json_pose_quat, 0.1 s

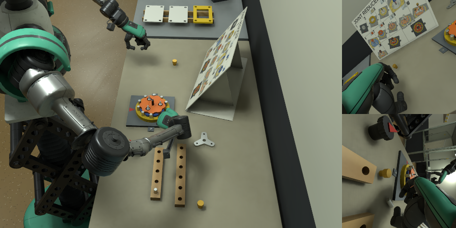R 426 -163 30, 48 38 -79, -62 78 0, 13, tips 17 27 106, 17 65 108, 6 44 74, -10 40 66, -21 39 59. L 396 258 100, 1 0 -100, -94 34 -1, 11, tips 17 -28 106, 17 -66 108, 6 -44 74, -10 -40 66, -21 -39 59. Base. Camera 141 -1041 1051, 21 67 -72, 95 -30 0
{"right": {"position": [0.426, -0.163, 0.030], "rotation": [0.306, -0.312, 0.893, 0.106], "gripper": 0.013, "thumb": [0.017, 0.027, 0.106], "index": [0.017, 0.065, 0.108], "middle": [0.006, 0.044, 0.074], "ring": [-0.010, 0.040, 0.066], "little": [-0.021, 0.039, 0.059]}, "left": {"position": [0.396, 0.258, 0.100], "rotation": [0.001, -0.576, 0.818, -0.003], "gripper": 0.011, "thumb": [0.017, -0.028, 0.106], "index": [0.017, -0.066, 0.108], "middle": [0.006, -0.044, 0.074], "ring": [-0.010, -0.040, 0.066], "little": [-0.021, -0.039, 0.059]}, "base": [0.000, 0.000, 0.000]}

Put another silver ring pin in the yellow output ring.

{"right": {"position": [0.427, -0.166, 0.021], "rotation": [0.305, -0.312, 0.894, 0.106], "gripper": 0.011, "thumb": [0.017, 0.029, 0.106], "index": [0.018, 0.066, 0.107], "middle": [0.007, 0.044, 0.074], "ring": [-0.010, 0.041, 0.066], "little": [-0.022, 0.039, 0.059]}, "left": {"thumb": [0.018, -0.028, 0.106], "index": [0.018, -0.066, 0.107]}}
